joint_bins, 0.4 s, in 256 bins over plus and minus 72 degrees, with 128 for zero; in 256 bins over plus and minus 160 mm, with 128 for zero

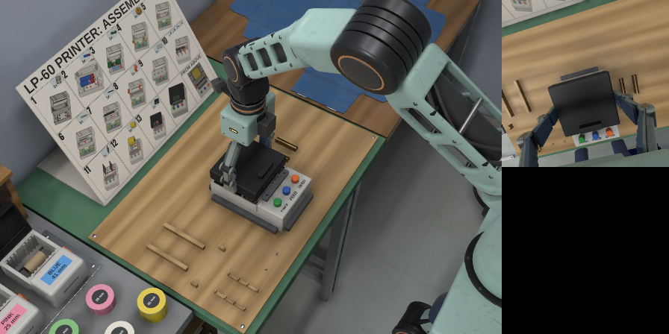R joints -17 44 -29 99 29 44 -25, 542 -36 76, 0 0 -100, -2 -100 0, 115. Torso joints 399. Base. Camera 120 628 1093, 32 -52 -79, -85 -53 0

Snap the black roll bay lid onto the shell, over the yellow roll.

129 130 129 128 129 126 127 187 128 128 128 128
